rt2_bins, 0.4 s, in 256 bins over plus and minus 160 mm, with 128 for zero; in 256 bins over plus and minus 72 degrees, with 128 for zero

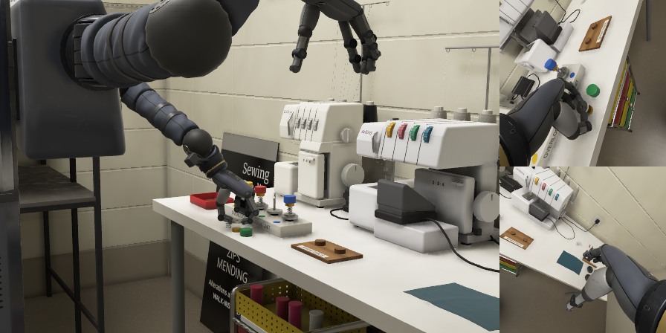R 380 -362 1138, 0 0 -100, 100 0 0, 96, tips 15 -12 123, 21 106 124, 4 106 125, -13 107 122, -28 104 102. L 462 173 755, 1 0 -100, -78 63 -1, 10, tips 17 -29 106, 18 -64 108, 7 -44 63, -10 -41 57, -22 -41 51. Base. Camera -169 -1252 1134, 42 90 -15, 91 -42 1

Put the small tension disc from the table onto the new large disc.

0 128 128 128 128 128 128 0 128 128 128 128 128 128 128 128 128 128 128 128 128 128 128 137 129 178 128 128 132 255 128 128 128 128 128 128 128 127 128 128 127 127 128 128 128 128 128 128
